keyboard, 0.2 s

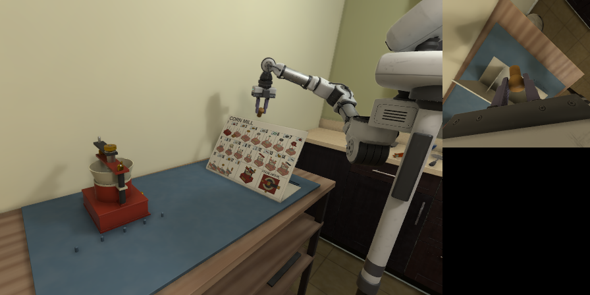R 214 153 1146, -2 99 11, 99 0 12, 29. Base. Camera 1362, 2 30 95, 100 -7 0

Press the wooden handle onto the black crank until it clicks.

> a5 r22 s18 k4 e3 x29
